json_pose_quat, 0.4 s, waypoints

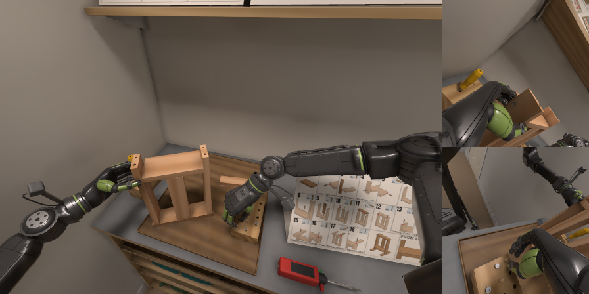R 398 -140 93, 1 0 -100, -12 99 0, 12, tips 15 33 125, 23 60 125, 6 60 126, -10 40 66, -22 39 60. L 515 139 253, 0 -100 0, -100 0 0, 53, tips 15 -14 124, 20 -82 125, 3 -82 125, -12 -82 121, -27 -77 109. Base. Head -13 38. Camera 107 -18 638, 77 -17 -61, -22 -98 0
{"right": {"position": [0.398, -0.140, 0.093], "rotation": [0.003, -0.061, 0.998, 0.000], "gripper": 0.012, "thumb": [0.015, 0.033, 0.125], "index": [0.023, 0.060, 0.125], "middle": [0.006, 0.060, 0.126], "ring": [-0.010, 0.040, 0.066], "little": [-0.022, 0.039, 0.060]}, "left": {"position": [0.515, 0.139, 0.253], "rotation": [0.499, 0.500, -0.499, 0.501], "gripper": 0.053, "thumb": [0.015, -0.014, 0.124], "index": [0.020, -0.082, 0.125], "middle": [0.003, -0.082, 0.125], "ring": [-0.012, -0.082, 0.121], "little": [-0.027, -0.077, 0.109]}, "base": [0.000, 0.000, 0.000], "head": [-0.222, 0.659]}

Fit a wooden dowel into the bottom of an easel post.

{"right": {"position": [0.399, -0.142, 0.066], "middle": [0.006, 0.061, 0.126], "little": [-0.021, 0.039, 0.059]}, "left": {"position": [0.515, 0.138, 0.253], "rotation": [0.500, 0.501, -0.498, 0.501], "gripper": 0.038, "thumb": [0.018, -0.066, 0.103], "index": [0.020, -0.052, 0.118], "middle": [0.005, -0.064, 0.121], "ring": [-0.012, -0.075, 0.121]}}
